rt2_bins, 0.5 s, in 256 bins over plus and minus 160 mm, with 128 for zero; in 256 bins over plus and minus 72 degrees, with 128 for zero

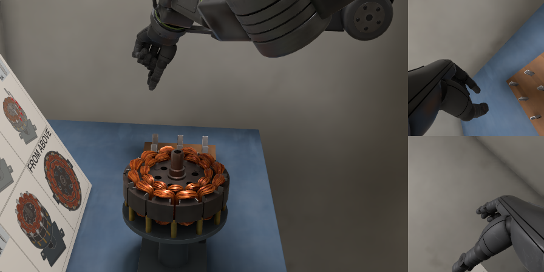R 587 -85 389, 58 81 12, 81 -59 5, 81, tips 13 -10 103, 18 89 104, 3 90 105, -11 90 102, -24 88 86. L 499 -64 172, 26 20 -95, -25 96 13, 10, tips 12 -23 104, 13 -56 105, 5 -37 63, -8 -34 56, -18 -33 50. Base. Camera 363 899 572, 3 -89 -46, -100 -7 6

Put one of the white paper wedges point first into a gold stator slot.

0 128 128 128 128 128 128 0 128 128 128 128 128 128 128 128 128 128 128 128 128 128 128 130 119 94 130 122 121 222 128 128 128 128 128 128 128 128 128 128 128 128 128 128 128 128 128 128
